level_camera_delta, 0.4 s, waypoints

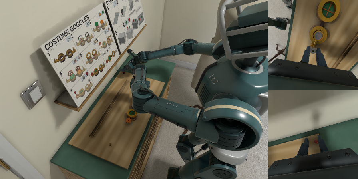R -75 848 1050, -64 70 31, 44 0 90, 31. L 34 838 769, 1 100 0, -96 1 27, 21. Base. Camera 911, 0 71 70, 100 0 0

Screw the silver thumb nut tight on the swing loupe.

R500500500500500500500 L503500502502604500498 B500500500
